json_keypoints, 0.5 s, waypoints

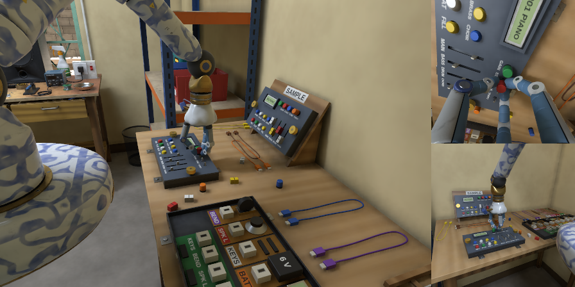R 470 244 48, -2 -2 -100, 98 -17 -2, 8, tips 0 -16 144, 8 6 144, -7 7 144. Base. Camera 269 -465 426, 30 85 -43, 95 -32 1
{"arm": {"points": [472.8, 246.3, 168.0, 456.1, 246.2, 48.3, 483.8, 241.3, 47.7], "thumb": [0.0, -15.5, 144.0], "index": [8.4, 6.3, 144.0], "middle": [-7.2, 7.3, 143.6]}, "base": [0.0, 0.0, 0.000]}

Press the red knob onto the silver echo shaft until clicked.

{"arm": {"points": [473.5, 245.9, 159.2, 459.4, 245.5, 39.5, 482.1, 241.5, 39.1], "thumb": [0.0, -16.6, 144.0], "index": [8.5, 7.3, 144.2], "middle": [-8.2, 7.4, 143.7]}, "base": [0.1, 0.0, 0.000]}
